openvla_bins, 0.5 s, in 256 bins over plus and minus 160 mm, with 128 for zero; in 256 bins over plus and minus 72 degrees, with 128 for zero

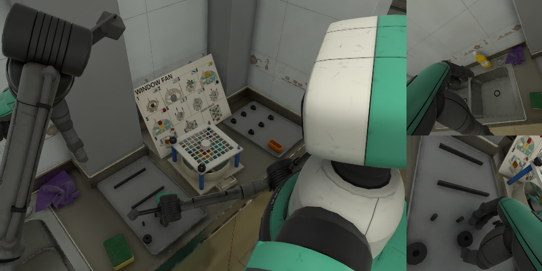R -131 270 1033, -2 73 68, -24 -66 71, 40, tips 15 19 125, 23 74 125, 6 74 126, -10 40 66, -22 39 59. L -230 9 473, 0 73 69, 87 34 -35, 96, tips 15 12 123, 21 -106 124, 4 -106 125, -13 -107 122, -28 -104 102. Base. Camera 1719, 1 -73 -69

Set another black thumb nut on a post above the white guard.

128 139 137 128 129 129 103 128 130 128 128 127 128 128 127 128 128 128 128 128 128 128 128 128 128 128 128 128 255 128 128 128 128 128 128 128 128 128 128 128 128 128 128 128 128 128 128
